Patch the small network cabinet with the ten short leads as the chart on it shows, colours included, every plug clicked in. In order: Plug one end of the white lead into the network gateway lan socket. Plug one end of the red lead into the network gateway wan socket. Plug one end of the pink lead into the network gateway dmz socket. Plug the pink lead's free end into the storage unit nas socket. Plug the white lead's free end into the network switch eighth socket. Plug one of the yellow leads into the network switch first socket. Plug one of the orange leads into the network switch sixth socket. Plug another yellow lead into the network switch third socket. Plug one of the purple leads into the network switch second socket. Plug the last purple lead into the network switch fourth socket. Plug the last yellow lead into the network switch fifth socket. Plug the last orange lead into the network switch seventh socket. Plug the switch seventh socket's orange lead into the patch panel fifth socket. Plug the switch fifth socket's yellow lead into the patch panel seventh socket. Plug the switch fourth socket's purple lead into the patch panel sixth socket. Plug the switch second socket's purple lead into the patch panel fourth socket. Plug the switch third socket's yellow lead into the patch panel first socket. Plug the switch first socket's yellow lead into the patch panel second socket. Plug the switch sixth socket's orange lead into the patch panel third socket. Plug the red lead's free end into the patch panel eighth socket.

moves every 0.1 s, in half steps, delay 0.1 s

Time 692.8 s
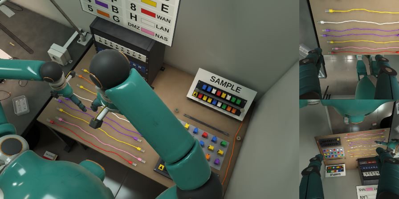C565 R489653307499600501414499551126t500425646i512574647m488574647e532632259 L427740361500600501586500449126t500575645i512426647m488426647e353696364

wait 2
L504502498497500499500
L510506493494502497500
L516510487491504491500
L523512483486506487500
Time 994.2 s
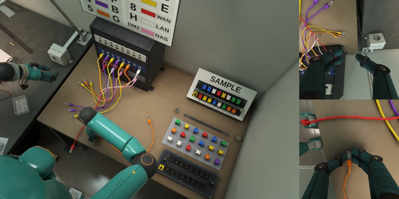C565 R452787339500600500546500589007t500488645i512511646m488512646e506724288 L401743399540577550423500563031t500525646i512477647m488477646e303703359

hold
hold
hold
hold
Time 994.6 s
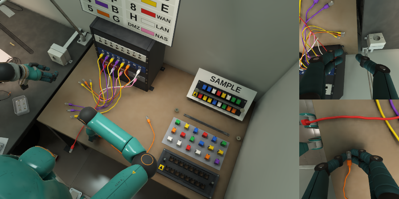C565 R452787339500600500546500589007t500488645i512511646m488512646e506724288 L401743399540577550423500563031t500525646i512477647m488477646e303703359

hold
hold
hold
hold
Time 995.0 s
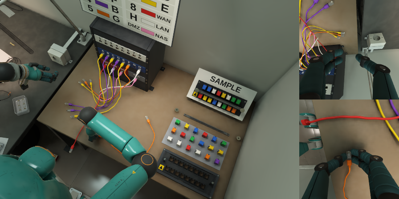C565 R452787339500600500546500589007t500488645i512511646m488512646e506724288 L401743399540577550423500563031t500525646i512477647m488477646e303703359

hold
hold
hold
hold
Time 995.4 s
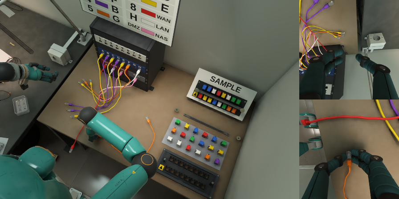C565 R452787339500600500546500589007t500488645i512511646m488512646e506724288 L401743399540577550423500563031t500525646i512477647m488477646e303703359

Rt500511496i500491497m500489496
Rt500505498i500496499m500495498
Rt500499500i500501500m500501500
Rt500498500i500502500m500502500
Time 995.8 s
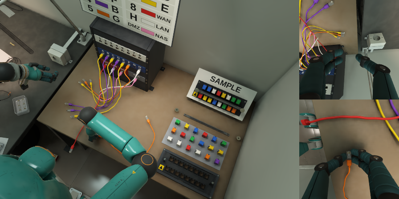C565 R452787339500600500546500589008t500487646i512512647m488512646e506724288 L401743399540577550423500563031t500525646i512477647m488477646e303703359

Rt500497500i500503500m500503500
Rt500497500i500504500m500504500
Rt500491500i500509500m500509500
Rt500486500i500514500m500514500
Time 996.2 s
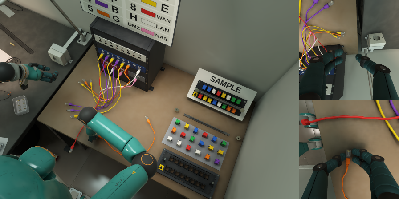C565 R452787339500600500546500589018t500482646i512517647m488517646e506724288 L401743399540577550423500563031t500525646i512477647m488477646e303703359

hold
Ri500508500
hold
hold
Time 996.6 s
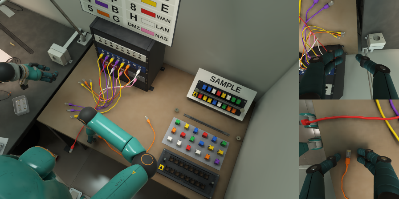C565 R452787339500600500546500589041t500470646i512529647m488529646e506724288 L401743399540577550423500563031t500525646i512477647m488477646e303703359

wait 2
L500500500500498500500
R500476500 L512506485492488497500
R502442499 L531514465482476496500
R512418501504492498500 L549522447474464493500
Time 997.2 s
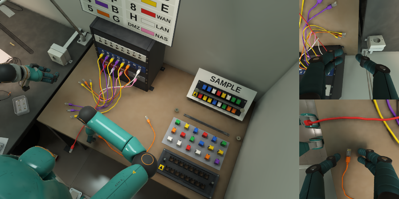C565 R452781339500600500546500589041t500470646i512529647m488529646e507721289 L403745395537580548417505556031t500525646i512477647m488477646e307706361

R523412501505482497500 L559526435469454492500
R543428500510466493500 L561528432467450493500
R560454498515452490500 L561528432467448493500
R569470498516444487500e548456454 L561528432469446493500
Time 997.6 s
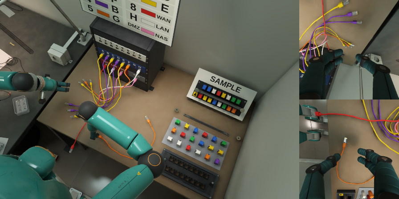C565 R461766339504600509523491597041t500470646i512529647m488529646e515711285 L416751380527588538404521519031t500525646i512477647m488477646e328717367

R572472499517442484500 L561528432470446495500e599534504
R572470500518444482500 L561530432470446495500e594506507
R572474499515444481500 L559530433473444496500e586486509
R572472499514444479500 L559528433474444498500e587476506
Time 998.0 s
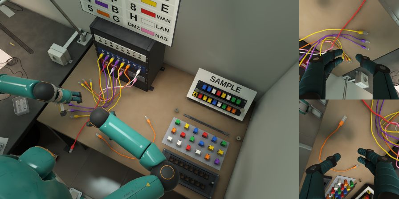C565 R474761339510597522484479597041t500470646i512529647m488529646e522704277 L428757367518595527405523480031t500525646i512477647m488477646e345721368

R572470499516444478500 L559528433475444500500e585480498
R573472498515446476500 L559530433476442501500e583488490
R573472498516446474500 L560530434476442501500e581502482
R572472499515446472500 L559532435477442503500e577522471
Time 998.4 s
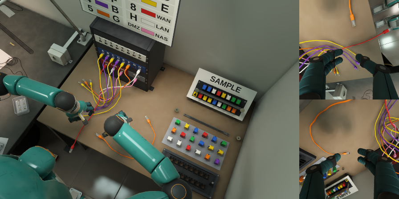C565 R493753339514591540438477575042t500470646i512529647m488529646e531694258 L442764350507599512426513434031t500525646i512477647m488477646e368717366

R572474500514448470500 L554536440478442505500
R572470500515450467500 L538546457484454504500
R572472499514450466500 L517560480490470503500
R565476500511456469500 L503548496494484501500
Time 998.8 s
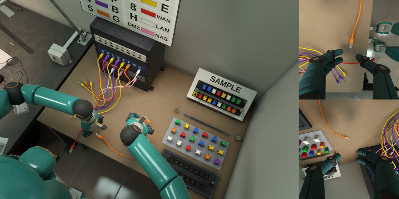C565 R509747339517582555410489543042t500470646i512529647m488529646e533687242 L451775340500600501452501412031t500525646i512477647m488477646e378726359

R555480501509464475500
R534486500507476483500 L501502502
hold
hold
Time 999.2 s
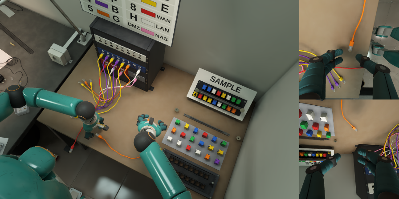C565 R516743339517577562403500526042t500470646i512529647m488529646e533684235 L451777340500600499454499411031t500525646i512477647m488477646e378727358

hold
R500500500 L503516494500514500500t500495500i500505500m500505500
L508532489500526500500
L508542489500522500500t500497499i500502499m500502499
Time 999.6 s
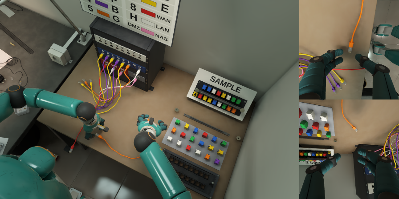C565 R516744339517577562403500526042t500470646i512529647m488529646e533684235 L451781339500600499446500416025t500521646i512480647m488480647e379728357

L505542493500514500500t500487495i500510497m500510497
L503536496500508500500t500494498i500504499m500504499
L502526499t500488496i500509498m500509498
L500514500t500506503i500496502m500496502
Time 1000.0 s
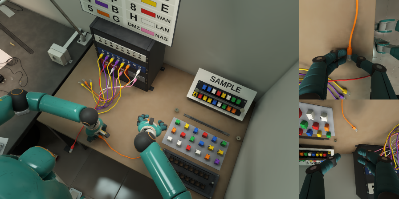C565 R516743339517577562403500526042t500470646i512529647m488529646e533684235 L452789338500600499440500420009t500513643i512486645m488486645e379731356

Lt500508503i500495502
L498502501t500510504i500494502
Lt500506502i500494502m500496501
Lm500496501
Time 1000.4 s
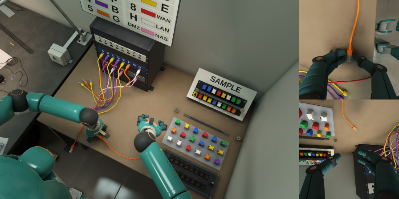C565 R516744339517577562403500526042t500470646i512529647m488529646e533684235 L452789338501600499440500420019t500518645i512483646m488482646e379731356

Lt500498501i500502501m500503501
L498502501t500496500i500504500
L498500501t500495500m500505500
Lt500494500i500505500m500506500
Lt500495500i500505500m500506500
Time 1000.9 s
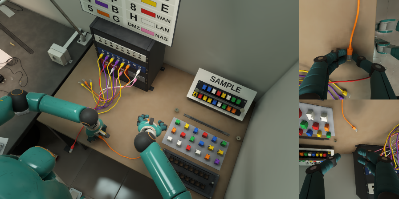C565 R516744339517577562403500526042t500470646i512529647m488529646e533684235 L452789338500600499440500420011t500514646i512486646m488486647e379731356

Lt500497500i500505500m500506500
Lt500497499i500502499m500502499
Lt500493497i500504498m500504498
L500502500t500489495i500506497m500507497
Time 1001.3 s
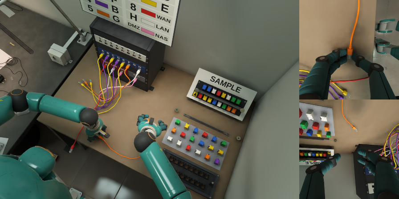C565 R516744339517577562403500526042t500470646i512529647m488529646e533684235 L452788338500600499440500420009t500513646i512488647m488488647e379731356

Li500507497m500507497
Lt500489496i500508497m500508497
Lt500490496
hold
R496502502502498499500 L500496500
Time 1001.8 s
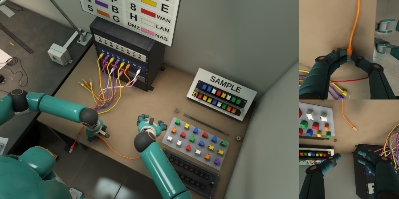C565 R516743339517577562403500526042t500470646i512529647m488529646e533684235 L452789338500600499440500420007t500512646i512488647m488488647e379731356

R480506508507488492500 L500472500
R459510517514474484500 L500442504500504500500
R442512524519464476500 L498420517500516500500
R432516529524460472500 L494414535500526500500e497442529
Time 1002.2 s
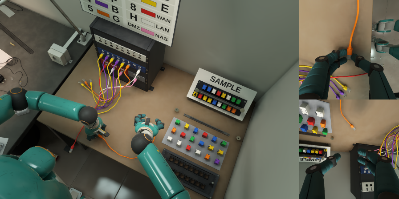C565 R510745342515571569401507513042t500470646i512529647m488529646e534688237 L452780339501600499438500421007t500512646i512488647m488488647e379726358

R428516531527458470500 L489424560498532501500
R428516531529460469500 L486438577499536503500
R426518532529460469500 L486444584498536501500
R427516534531462468500 L485444587500536500500
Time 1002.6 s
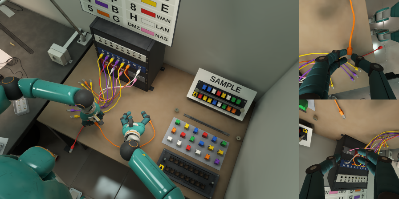C565 R497748348507556583404527490042t500470646i512529647m488529646e534697240 L450766350500600499423500436007t500512646i512488647m488488647e377716363

R427516534533464469500 L485444587500534500500
R425516533533464469500e482574525 L486446584500534500500
R426516535536466470500e477576526 L488454572500530500500
R424518536538468469500e469584523 L489466556501524502500
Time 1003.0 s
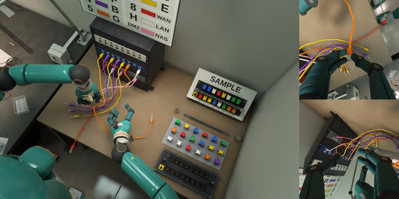C565 R480751356493535593419553474042t500470646i512529647m488529646e531712246 L447753369500600499409500459007t500512646i512488647m488488647e373707368

R424518536541470470500e458594520 L495482530
R424516536541472471500e449596515 L498492510500504500500
R433518528536478474500e447590512
R449510523530484480500e451574505 L500500500
